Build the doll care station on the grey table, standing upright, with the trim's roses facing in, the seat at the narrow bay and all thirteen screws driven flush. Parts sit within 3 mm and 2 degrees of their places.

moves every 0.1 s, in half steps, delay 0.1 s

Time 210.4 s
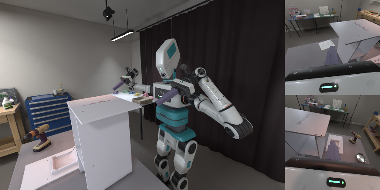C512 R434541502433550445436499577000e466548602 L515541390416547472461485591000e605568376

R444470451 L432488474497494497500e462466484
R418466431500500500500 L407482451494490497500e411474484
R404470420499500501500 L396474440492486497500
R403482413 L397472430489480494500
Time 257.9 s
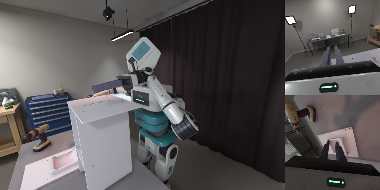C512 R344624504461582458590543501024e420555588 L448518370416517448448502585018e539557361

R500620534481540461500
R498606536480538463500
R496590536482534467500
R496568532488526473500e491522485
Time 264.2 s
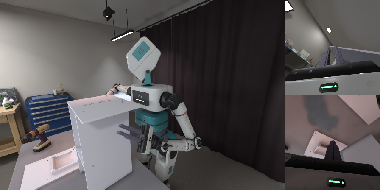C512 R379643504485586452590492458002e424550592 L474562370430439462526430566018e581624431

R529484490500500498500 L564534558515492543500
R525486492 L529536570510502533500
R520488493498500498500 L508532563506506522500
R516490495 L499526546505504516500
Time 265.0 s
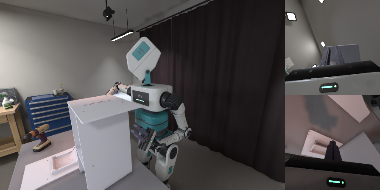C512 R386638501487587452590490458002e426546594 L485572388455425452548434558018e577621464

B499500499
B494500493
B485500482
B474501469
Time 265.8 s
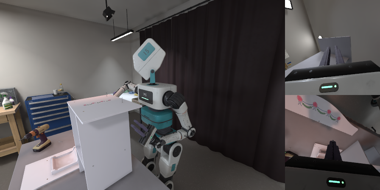C512 R408639538479587455581490442002e464546621 L484572408447425461558434548018e588621466

B440504427
B438504425
B438504425
B440504428
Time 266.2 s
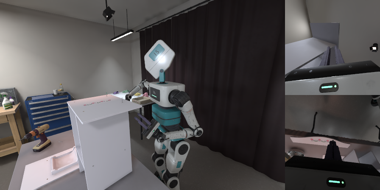C512 R444638577469587461565490425002e518546645 L489571434440424474568435534018e603621465

B444504433
B450504440
R499502498 L499502498500500500500 B458503448
B466501458
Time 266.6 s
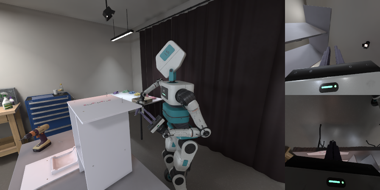C512 R477638600462586467552490415002e556546654 L497571451436424485573435522018e613621463

B476500470
R497502499 B486500483
R495502496 L498502497 B497500493
B507500492
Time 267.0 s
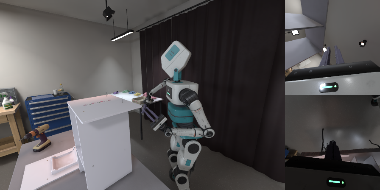C512 R493638608460586470545490411002e581546656 L501571458435424490574435516018e619621461

R497500499 B517500483
R499500503 L497500502 B526499471
B535499460
B542498450
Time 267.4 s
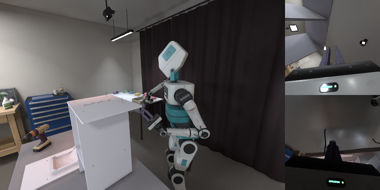C512 R490638616457587474537490408002e581546657 L485571466435424495575435510018e604621459

B549497442
L498500501 B555497435
R500502503 L497500503 B560496430
B564496426
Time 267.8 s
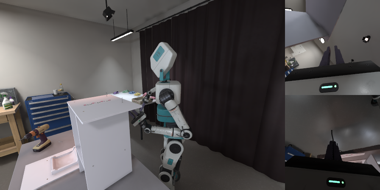C512 R487638633454587481521490403002e584546658 L458571486435424506576435497018e578621459

B566495423
B567495422
L502500501 B566495423
B564495425
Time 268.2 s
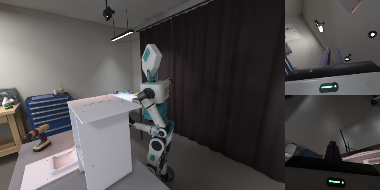C512 R487638658451587492498490401002e587546659 L424571522438424521573435479018e536621467

B561496429
B556497434
B550497441
B544497449
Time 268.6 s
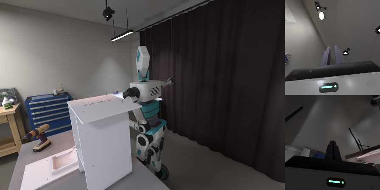C512 R494639682450587504475490404002e592546659 L401572564445424535566435463018e492621487

B536498458
B528499467
R498498498 L501500496 B519500478
B509500489
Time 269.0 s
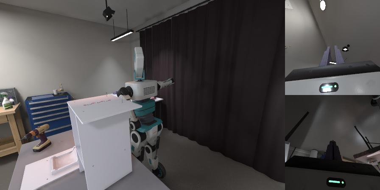C512 R499639692451587509465490407002e594546659 L394572584449424541562435456018e476621499

L501500496
R500498498
hold
hold
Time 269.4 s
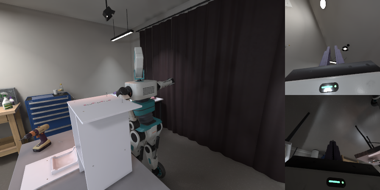C512 R499638692451587509465490407002e594546659 L394571584449424541562435456018e476621499

hold
hold
E503500
E517499
E542498
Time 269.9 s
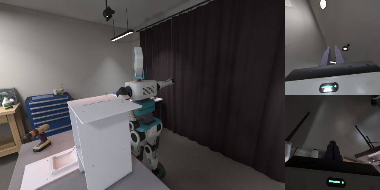C512 R499638692451587509465490407002e594547659 L394572584449424541562435456018e476621499

E573496
E603494
E628492
E646491
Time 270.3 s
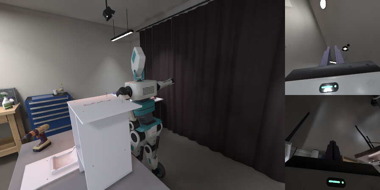C512 R499638692451587509465490407002e594546659 L394572584449424541562435456018e476621499

E654491
E653491
E642492
E622493
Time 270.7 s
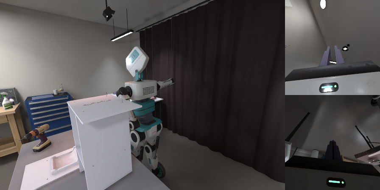C512 R499638692451587509465490407002e594546659 L394572584449424541562435456018e476621499

E595494
E561496
hold
hold
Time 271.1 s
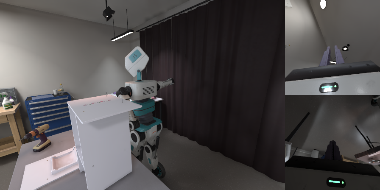C512 R499638692451587509464490407002e594546659 L394572584449424541562435456018e476621499

hold
hold
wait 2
L502498502500500502506
L516490512494498518500
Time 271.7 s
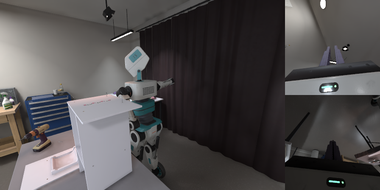C512 R499638692451587509465490407002e594546659 L394571584449424541562435456018e476621499

L532480524490496536500
L546476534486496552500
L556478544482496560500
L562490548482498564500
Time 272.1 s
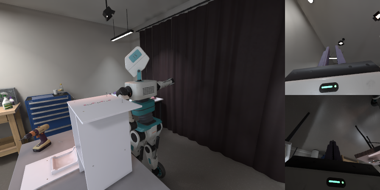C512 R499638692451587509465490407002e594546659 L402567590472416547580453463024e464625499

L562504550482498566500
L558518552480500566500e404504496
L556532554480502564500e402498496
L548548554478502564500
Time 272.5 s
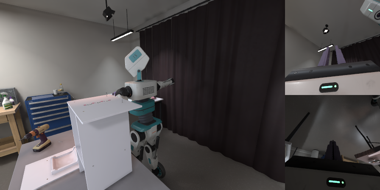C512 R499638692451587509465490407002e594546659 L415569602513420558594492468024e444626499

L540560552476502564500
L528572550474504564500
L516584550474504562500
L500596546472504560500
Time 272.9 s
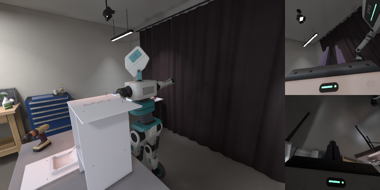C512 R499638692451587509464490407002e594546659 L423583613548447569588531463024e424623501

L484604540468504560500
L464608532464502558500
L446612526462502556500
L428612518458500554500
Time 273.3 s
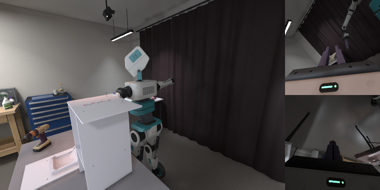C512 R499638692451587509464490407002e594546659 L419603621564484575569554452024e410617503

L412610508456498552500
L396604494454496550500
L386594484454494546500
L378582474454492540500
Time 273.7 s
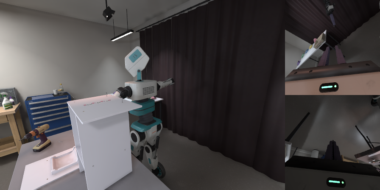C512 R499638692451587509464490407002e594546659 L400627622561533572547559434024e394606507

L376572464452490538500
L374560454452488536500
L372550446454484532500
L372542436456482530500
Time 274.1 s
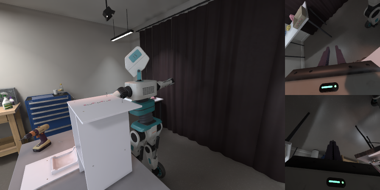C512 R499638692451587509464490407002e594546659 L373644615541572557536544418024e384595512

L374532428456480528500
L378522420456478526500
L382514414458478526500
L388508406458476524500
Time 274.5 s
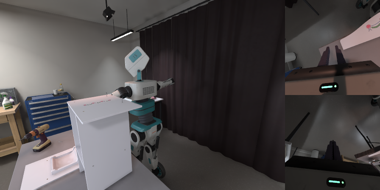C512 R499638692451587509464490407002e594546659 L345651599517593533542524412024e379587517

L394502402460474522500
L406494404464476522500
L420492412468478520500
L438492428474482516500
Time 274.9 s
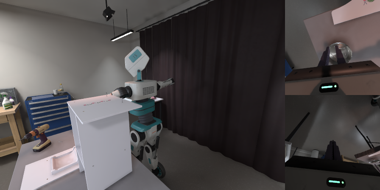C512 R499638692451587509464490407002e594546659 L322651578497600506556506417024e376580520

L458492448482488510500
L480496474490494506500
L494500492
hold
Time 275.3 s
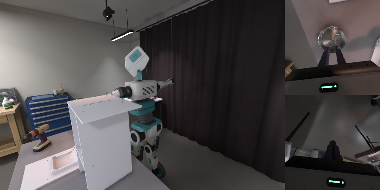C512 R499638692451587509465490407002e594546659 L311649566489599490564500423024e375578522

hold
hold
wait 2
L512506538518494496490
L524510580536488492500
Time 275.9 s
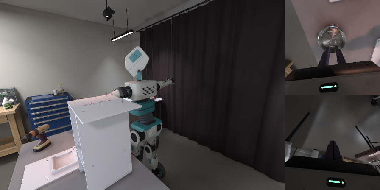C512 R499638692451587509465490407002e594546659 L312650569490599495565503424024e375578522

L532506610550484490500
L536498626560480486500
L536484626564474482500e516538490
L532468622564470480500
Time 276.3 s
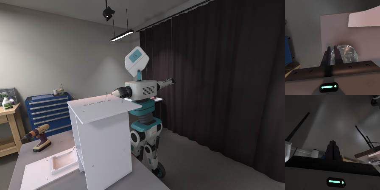C512 R499638692451587509465490407002e594546659 L320649595497593535577524441014e377584520

L524454610562468478500
L516442598560468474500
L508432584556466472500
L500426572554464470500
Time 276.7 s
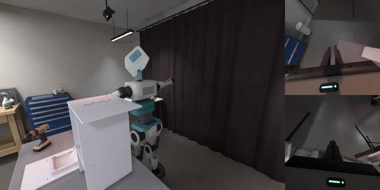C512 R499638692451587509465490407002e594546659 L324639615500573569591528471014e380590519

L490422556554464468500
L482420544552464466500
L474420528550464464500
L468422518548462462500
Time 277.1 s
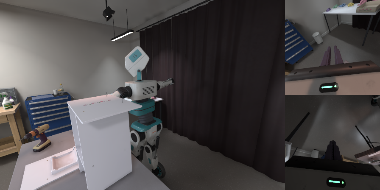C512 R499638692451587509465490407002e594546659 L321622626492542590600508506014e384596517

L458428504546462460500
L452434492544464460500
L450442480544464458500
L448450472542464456500
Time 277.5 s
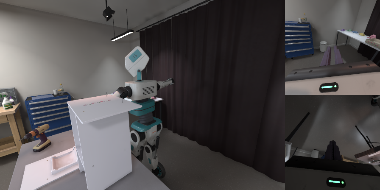C512 R499638692451587509465490407002e594546659 L310605625471512595589466532014e389602515

L448462466536468458500
L454472466532472464500e512514492
L464482470526476472500e510512492
L474490478518484478500e506504492
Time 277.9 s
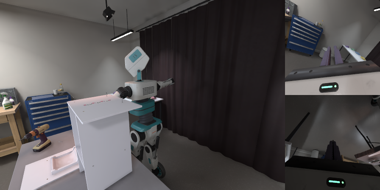C512 R499638692451587509464490407002e594547659 L300599618452501588567435537014e392605513

L486494488510492488500
L496498496
hold
L500500500
L498498498502498500500
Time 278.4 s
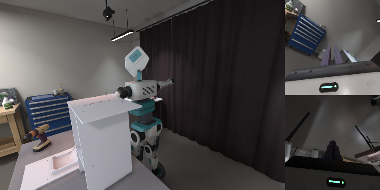C512 R499638692451587509464490407002e594546659 L298598617449499586562430536014e392605513

L490486488512494490500
L480476476524488478500
L466482458532480466500
L458496448536474458500
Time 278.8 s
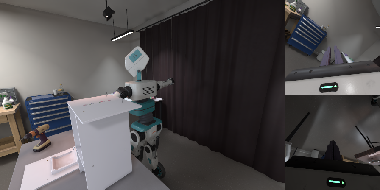C512 R499638692451587509465490407002e594546659 L296595614445496583554422532014e392605512

L460518444530472454500
L464540442522474454500e458406432
L464556430520472452500
L472566432524470448500
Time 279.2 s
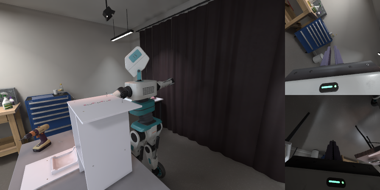C512 R499638692451587509465490407002e594546659 L287598602429500570520404520014e386592499

L480568430526468444500
L492570434526470444500
L502570438528470444500
L514574444528472442500
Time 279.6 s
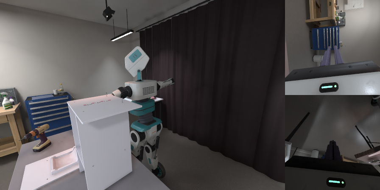C512 R499638692451587509465490407002e594546659 L283613587418519554477403501014e384582493

L526578450526472440500
L538578454524474440500
L550578460524474440500
L562576466522474440500
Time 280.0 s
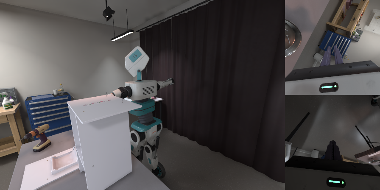C512 R499638692451587509465490407002e594546659 L290631574424549542437428471014e384575488

L576574472520476438500
L586568476518478436500
L592556482516482440500
L590546486514484446500
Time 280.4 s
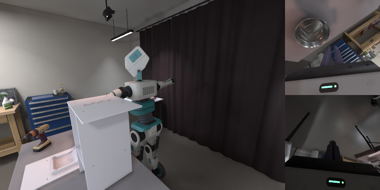C512 R499638692451587509465490407002e594546659 L304645568442571539421462451014e385571485

L580536490510488454500
L564524496508492464500
L544514498506494476500
L520506500502498488500
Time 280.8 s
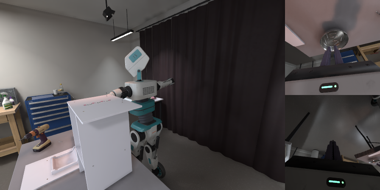C512 R499638692451587509465490407002e594546659 L322653566466584541419497441014e386567482

hold
hold
hold
hold
